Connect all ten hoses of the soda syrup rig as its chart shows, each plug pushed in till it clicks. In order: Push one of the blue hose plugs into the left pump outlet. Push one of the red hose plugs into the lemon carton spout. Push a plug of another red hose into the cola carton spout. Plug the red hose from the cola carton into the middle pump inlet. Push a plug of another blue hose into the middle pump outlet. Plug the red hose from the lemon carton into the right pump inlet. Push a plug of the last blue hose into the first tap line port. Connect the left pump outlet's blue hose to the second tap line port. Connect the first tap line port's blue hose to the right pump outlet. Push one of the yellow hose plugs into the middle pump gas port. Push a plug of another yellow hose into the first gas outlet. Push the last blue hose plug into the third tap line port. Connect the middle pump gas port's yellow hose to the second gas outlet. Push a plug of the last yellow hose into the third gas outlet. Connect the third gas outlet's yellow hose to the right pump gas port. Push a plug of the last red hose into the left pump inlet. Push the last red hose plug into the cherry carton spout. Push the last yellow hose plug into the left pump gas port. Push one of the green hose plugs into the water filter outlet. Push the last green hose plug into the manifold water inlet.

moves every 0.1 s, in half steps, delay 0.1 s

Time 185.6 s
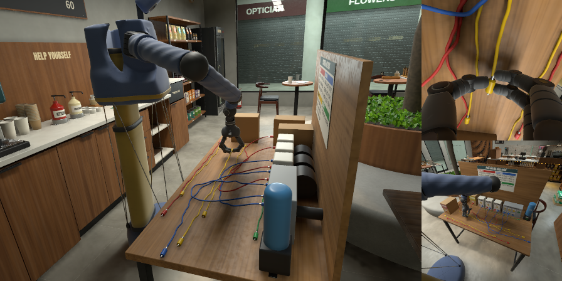C520 R523651614503600506402502517006t500484657i515513659m485513661e480516522

R502450499500502500500t500518489i500485492m500481489
R505448490500508500500e489468485
R508454479500516500500
R513466467500524500500
R518476457501532502500
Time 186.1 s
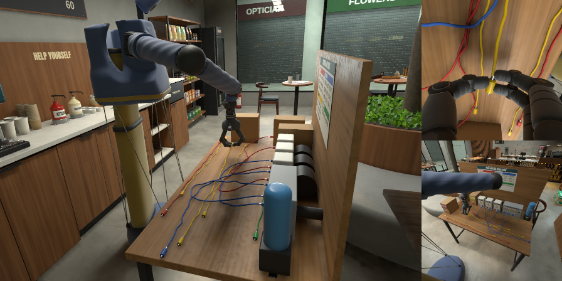C520 R524640611504600506403502525006t500485657i515513659m485513661e478510518

R524480444501540502500
R528478437498546501500
R530478428498552501500
R533478425499554498500
R532480421499556498500e464488478
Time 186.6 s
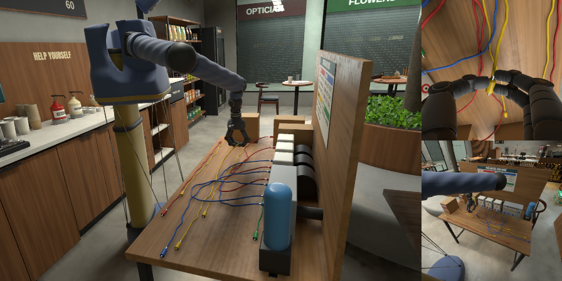C520 R532635594505600505421501561006t500485657i515513659m485513661e469507512

R533480423498556501500e471484480
R533480423498556501500e474488483
R534480422497556499500e474494485
R533482423497556499500e477492486
R531480425500556500500
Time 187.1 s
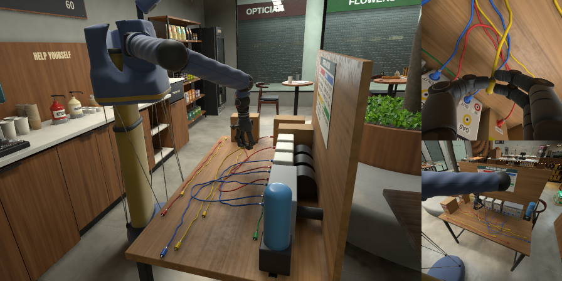C520 R541631573507600501461501592006t500485657i515513659m485513661e461504507

R530480430500552500500
R528482435497546499500
R525488446497538499500
R526496456497532499500
R535512464498522501500
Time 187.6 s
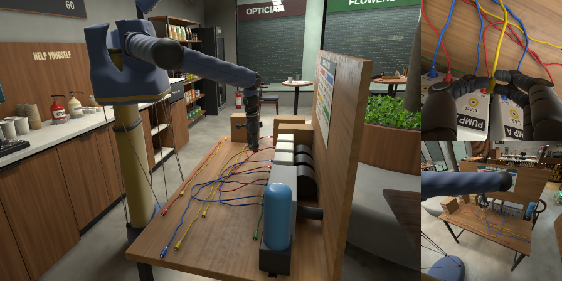C520 R549628556507600499502501600006t500485657i515513659m485513661e457502505

R541528470500514500500
R542536479
R536534487499502498500e531516520
R524524495e526508515
R514514498
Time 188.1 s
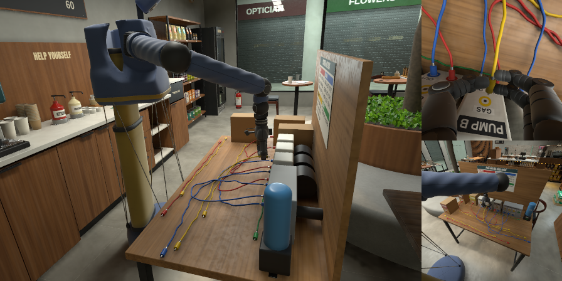C520 R560636550506600498511501599006t500485657i515513659m485513661e464506509

R504504501497500499500
hold
hold
hold
hold
R502496499502500499500
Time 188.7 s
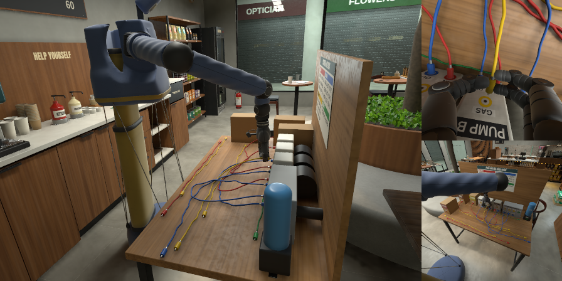C520 R561637549507600497512502599006t500485657i515513659m485513661e466506510

R506496498
R511496496
R515494495
R515494495
R514496498
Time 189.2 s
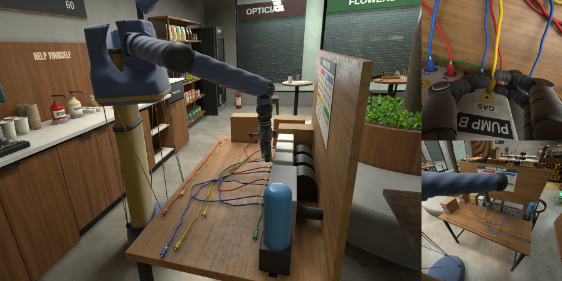C520 R564637548507600498512501599006t500485657i515513659m485513661e467506510

R512496498
R513494496
R518494497
R522494495
R522494495
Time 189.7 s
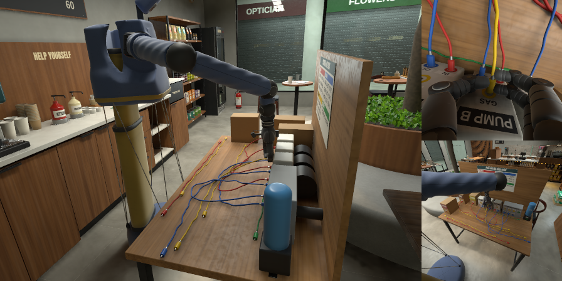C520 R567637547506600498511501599006t500485657i515513659m485513661e469507512

R520496496
R516496497
hold
hold
R512496498t500518489
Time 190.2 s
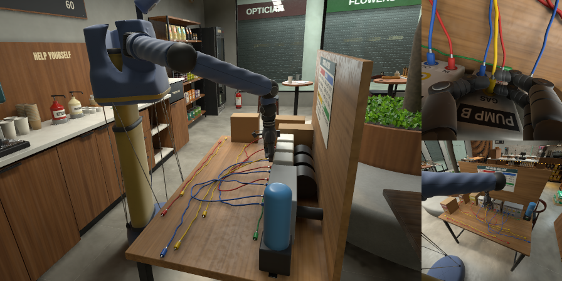C520 R568637547507600498512501599006t500485657i515513659m485513661e470507513

R507496502t500512493i500490494m500487492
R503496503t500500499i500501499m500500497
R501496502t500491501i500509501m500509499
R501496502t500490502i500510501m500511499
Rt500490502i500510501m500511500
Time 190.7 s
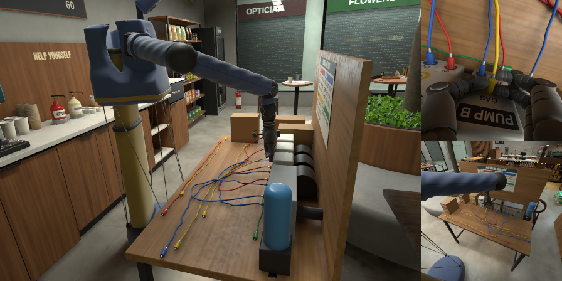C520 R568637547507600498512501599015t500480657i515518660m485517659e470507512

Ri500504500m500508500
hold
Ri500499500m500500501
Rm500498501
R497496503t500505500i500496500m500497500
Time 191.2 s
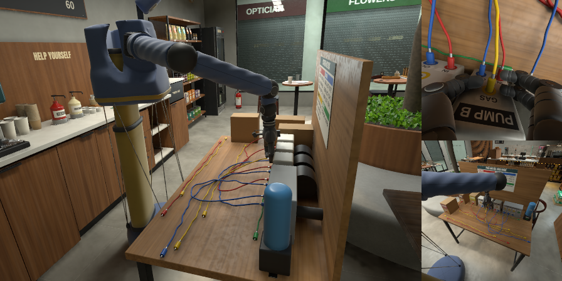C520 R568637547507600498512501599030t500473659i515524660m485526660e470507512

R495490504m500495500
R493480504t500503498i500498499m500498499
R485464507t500508496i500494497m500493497
R476452510t500500499i500498499m500499499
R458446513t500505498i500494498m500494498
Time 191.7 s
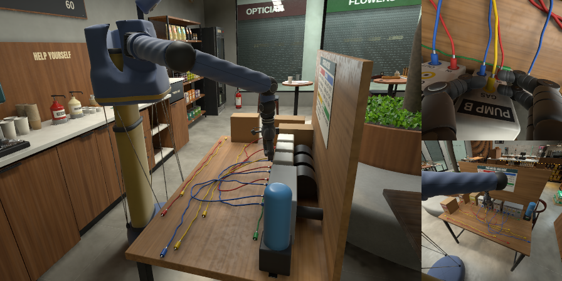C520 R566632547507600498512501599017t500480657i515519658m485520659e468506511

R442450514501502502500t500498502i500502502m500501502e459478475
R437462505501508502500t500502500i500499500m500498500e457484476
R440474489501514502500t500498502i500504502m500502502e452488475
R442494468501522502500
R442506449501530502500
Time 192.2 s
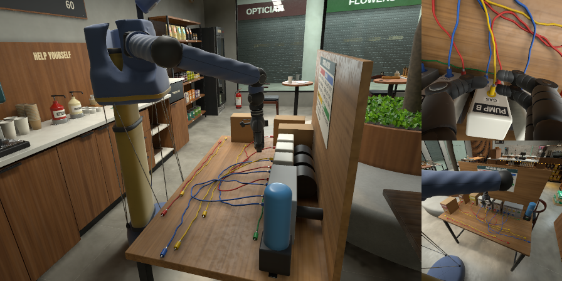C520 R552623547507600498519501598016t500480658i515518659m485519659e457501504

R432514429501540502500
R422516418500546500500
R414518412500550500500
R411520408500550500500
R412520406500552500500
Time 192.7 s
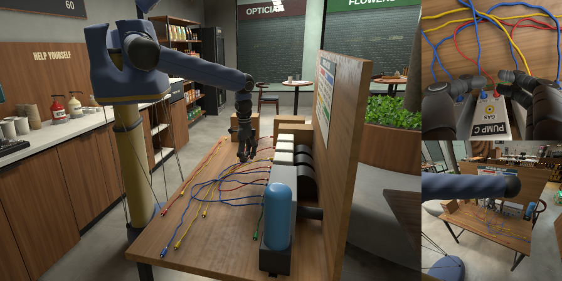C520 R534628526505600496555501584018t500479658i515520660m485520660e438501496

R412520406500552500500
R412520406500552500500
R412520406500552500500
R410520405498552501500
R411520404498552501500
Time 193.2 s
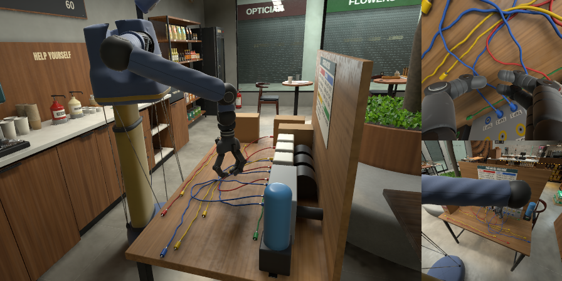C520 R511634500502600494587501550019t500479658i515520660m485520660e415499491

R415518407500550500500
R418518412500548500500
R429514426500542500500
R439514437498536501500
R454514452498528501500
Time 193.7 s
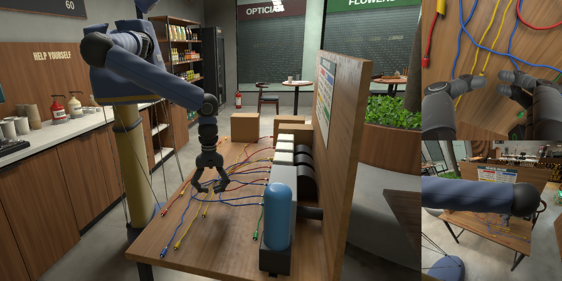C520 R491640478500600494600501510019t500479658i515520660m485520660e400496489

R464520465500520500500
R479530481500510500500
R489540493500504500500
R496534501
R498520501
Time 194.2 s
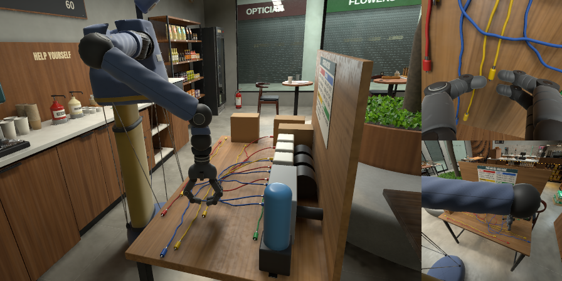C520 R485648470498600495600502497019t500479658i515520660m485520660e399496489

R499506503
hold
R497496503
hold
hold
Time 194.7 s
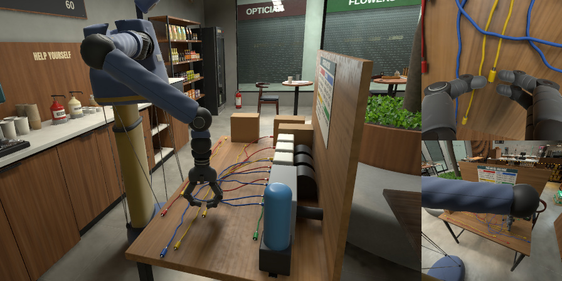C520 R485650470499600494600501497019t500479658i515520660m485520660e400497489

R499502503
R499510504498500501500
R500524506
R500532506497500499500
R497532505
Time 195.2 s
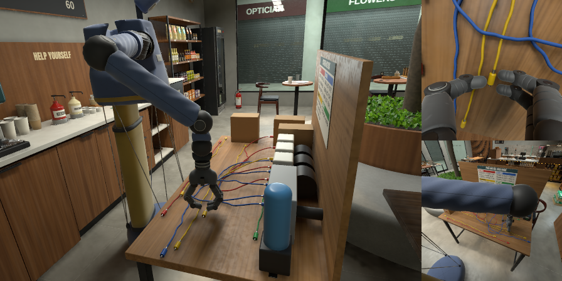C520 R485654471498600494600502497019t500479658i515520660m485520660e402498489

R495526504
R499518503e527508500
R499512503e521506502
R501506502
hold
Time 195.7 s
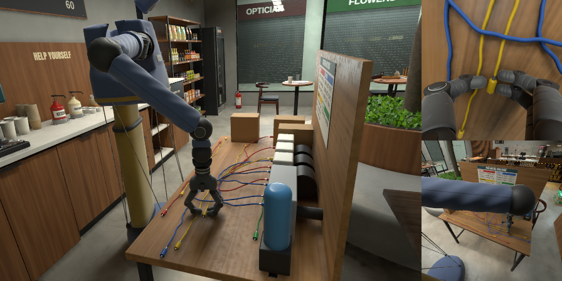C520 R485660471499600493600501497019t500479658i515520659m485520660e405500489

Rt500500501
hold
Ri500497501m500496500
Ri500496501m500495500
Rm500495500
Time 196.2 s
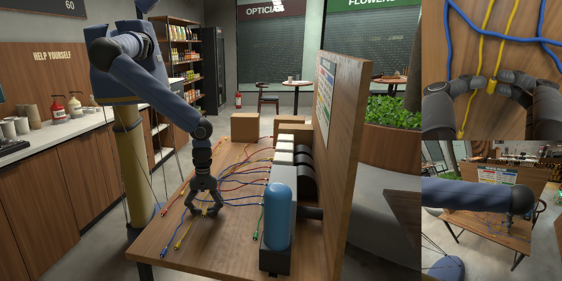C520 R485660471498600493600501497018t500478658i515519659m485518660e406500489

Ri500496501m500495500
Ri500496501m500495500
Ri500496501m500495500
Ri500496501m500495500
Ri500496501m500495500
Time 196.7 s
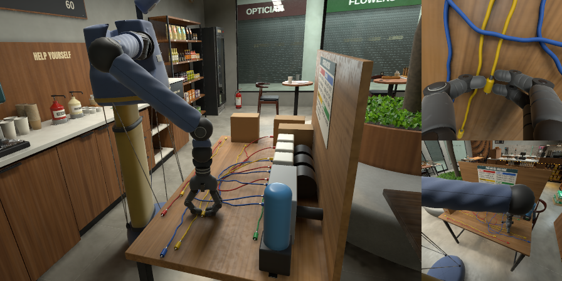C520 R485660471498600493600502497012t500478658i515513660m485511660e406500489

Ri500495500m500500499
Ri500495500m500501499
Ri500495500
Rt500504499i500499499m500497499
Rt500508497i500497498m500493497
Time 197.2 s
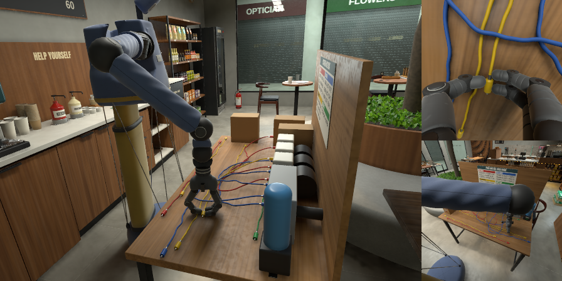C520 R485660471498600493600501497010t500478658i515509660m485511660e406500489

Rt500512495i500494496m500490496
R499502503t500513495i500492496m500490495
R499498503
R501492502
R501482502t500512495i500492496
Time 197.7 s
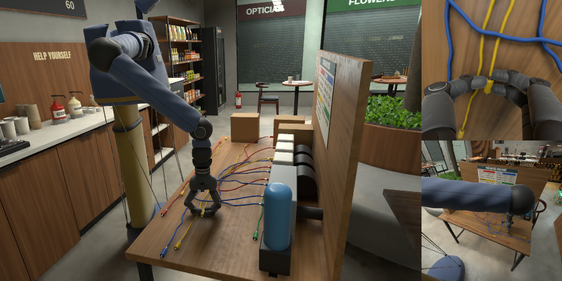C520 R485660471498600493600502497007t500480658i515509659m485509660e406500489

R499472503m500490495
R497464503
R497464503
R499470503
R499480503
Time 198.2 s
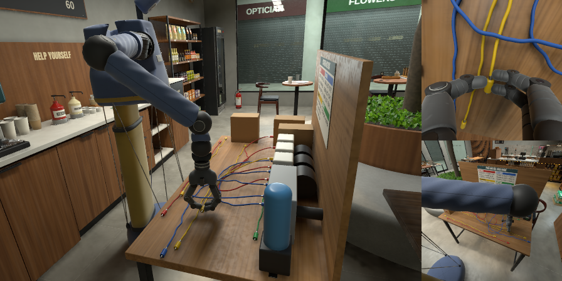C520 R485653471499600493600501497007t500480659i515509660m485509660e402498489

hold
hold
hold
R499496503
hold
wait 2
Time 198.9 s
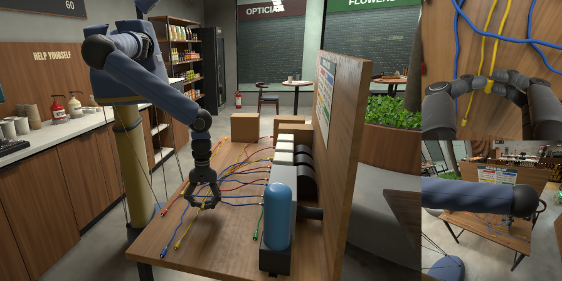C520 R485652471499600493600501497007t500480659i515509660m485509660e401498489

R499496503
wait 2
R499488503t500517491i500487493m500485492
R499478503500498500500t500521487i500484490m500482489
R499462503t500521487i500483490
R499452503t500521487m500481489
R506448505500492500500
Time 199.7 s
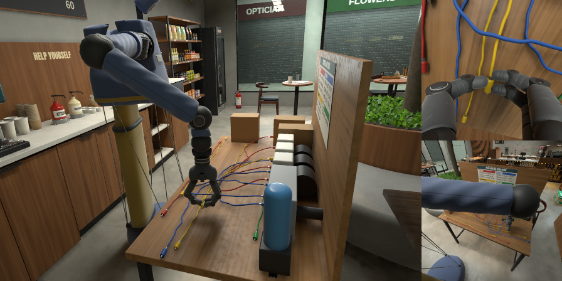C520 R485648471499600493600501498005t500481658i515509660m485509660e399497489

R515454508501484502500i500483490
R527466513501476502500
R534476516500470500500
R542480520500462500500
R549478522500456500500
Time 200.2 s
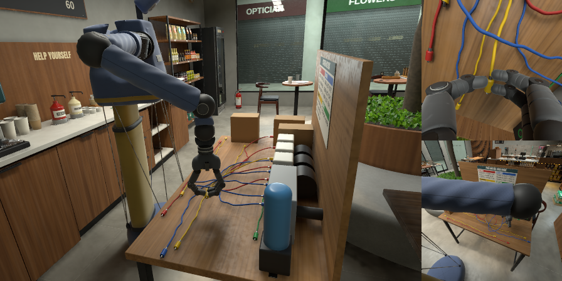C520 R491638473500600493599501514005t500481659i515508660m485509661e398495489

R555476527500450500500
R556474526500446500500
R561474529500444500500
R561474527500444500500
R561472527500446500500
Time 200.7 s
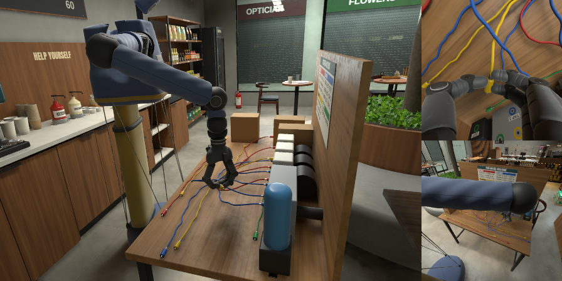C520 R505633480503600494583501556005t500481659i515508660m485509661e406497489

R559472528500446500500
R559474528500446500500t500522486i500484490m500480488e554502506
R559474528500446500500e557500507
R555474523500450500500
R546480521500456500500
